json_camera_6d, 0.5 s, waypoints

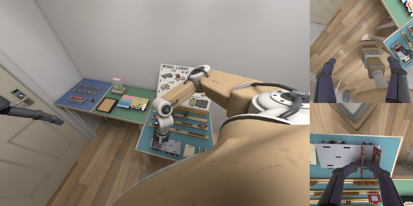R 33 235 647, -4 66 75, -97 -21 13, 0, tips 0 -6 146, 0 9 147. L -344 87 274, 0 67 74, 81 -44 39, 126, tips 0 75 146, 0 -74 147. Base. Head -36 48. Camera 1568, 0 -67 -75
{"right": {"position": [0.033, 0.235, 0.647], "rotation": [-0.243, 0.726, -0.643, -0.969, -0.209, 0.130], "gripper": 0.000, "thumb": [0.000, -0.006, 0.146], "index": [0.000, 0.009, 0.147]}, "left": {"position": [-0.344, 0.087, 0.274], "rotation": [-0.587, -0.603, 0.540, 0.810, -0.436, 0.393], "gripper": 0.126, "thumb": [0.000, 0.075, 0.146], "index": [0.000, -0.074, 0.147]}, "base": [0.000, 0.000, 0.000], "head": [-0.627, 0.838]}

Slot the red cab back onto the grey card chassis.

{"right": {"position": [0.033, 0.235, 0.647], "rotation": [-0.238, 0.725, -0.646, -0.971, -0.195, 0.138], "gripper": 0.016, "thumb": [0.000, -0.017, 0.146], "index": [0.000, 0.017, 0.147]}, "left": {"position": [-0.343, 0.086, 0.274], "rotation": [-0.587, -0.603, 0.540, 0.810, -0.437, 0.392], "gripper": 0.126, "thumb": [0.000, 0.075, 0.146], "index": [0.000, -0.074, 0.147]}, "base": [0.000, 0.000, 0.000], "head": [-0.626, 0.838]}
